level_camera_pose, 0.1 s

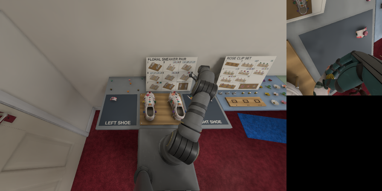R 391 646 423, -59 60 -54, 75 65 -9, 10, tips 12 26 104, 21 47 106, 6 51 105. Base. Head 0 56. Camera 1536, 0 83 56, 100 0 0
R598661356441560446575565491010t500500500i500500500m500500500 B500500500 E500500

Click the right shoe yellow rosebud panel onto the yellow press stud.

R595659353423535447537593508000t501513496i497494497m500494498
